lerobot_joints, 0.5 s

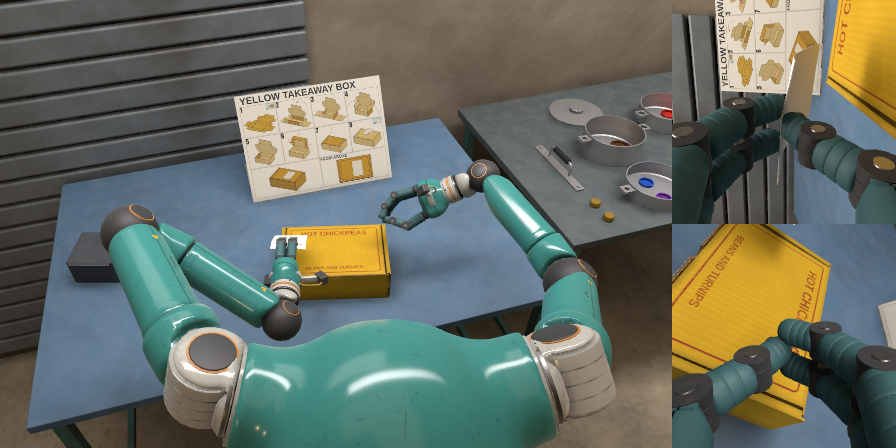R joints 66 39 -30 67 107 -72 -10, 596 -63 170, 4 86 -50, 83 25 49, 0, tips 0 -4 145, 12 5 146, -12 4 146. L joints 98 57 -114 142 -9 -103 124, 480 160 194, 98 0 -22, -22 0 -98, 0, tips 0 6 145, 12 -7 147, -12 -8 146. Torso joints 460. Base. Camera -354 57 1029, 74 0 -68, -3 -100 -3
{"right_j1.pos": 65.7, "right_j2.pos": 38.8, "right_j3.pos": -30.0, "right_j4.pos": 66.9, "right_j5.pos": 107.4, "right_j6.pos": -72.3, "right_j7.pos": -10.2, "right_grip.pos": 0, "right_thumb_x.pos": 0.0, "right_thumb_y.pos": -4.3, "right_thumb_z.pos": 144.7, "right_index_x.pos": 11.5, "right_index_y.pos": 4.7, "right_index_z.pos": 146.3, "right_middle_x.pos": -11.5, "right_middle_y.pos": 4.1, "right_middle_z.pos": 146.2, "left_j1.pos": 97.6, "left_j2.pos": 56.6, "left_j3.pos": -114.2, "left_j4.pos": 141.7, "left_j5.pos": -9.4, "left_j6.pos": -103.0, "left_j7.pos": 123.8, "left_grip.pos": 0, "left_thumb_x.pos": 0.0, "left_thumb_y.pos": 5.8, "left_thumb_z.pos": 145.4, "left_index_x.pos": 11.5, "left_index_y.pos": -6.9, "left_index_z.pos": 147.0, "left_middle_x.pos": -11.5, "left_middle_y.pos": -7.8, "left_middle_z.pos": 146.2, "t1.pos": 459.8, "forward.pos": 0.0, "left.pos": 0.0, "turn_left.pos": 0.0}

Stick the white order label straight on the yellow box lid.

{"right_j1.pos": 65.8, "right_j2.pos": 38.8, "right_j3.pos": -30.1, "right_j4.pos": 67.0, "right_j5.pos": 107.3, "right_j6.pos": -72.2, "right_j7.pos": -10.1, "right_grip.pos": 0, "right_thumb_x.pos": 0.0, "right_thumb_y.pos": -2.3, "right_thumb_z.pos": 143.7, "right_index_x.pos": 11.5, "right_index_y.pos": 3.6, "right_index_z.pos": 145.9, "right_middle_x.pos": -11.5, "right_middle_y.pos": 3.3, "right_middle_z.pos": 146.1, "left_j1.pos": 97.6, "left_j2.pos": 56.8, "left_j3.pos": -114.3, "left_j4.pos": 141.8, "left_j5.pos": -9.6, "left_j6.pos": -102.9, "left_j7.pos": 123.8, "left_grip.pos": 0, "left_thumb_x.pos": 0.0, "left_thumb_y.pos": -2.2, "left_thumb_z.pos": 141.8, "left_index_x.pos": 11.5, "left_index_y.pos": 0.6, "left_index_z.pos": 144.0, "left_middle_x.pos": -11.5, "left_middle_y.pos": -1.7, "left_middle_z.pos": 143.7, "t1.pos": 459.7, "forward.pos": -0.2, "left.pos": -19.5, "turn_left.pos": -0.2}
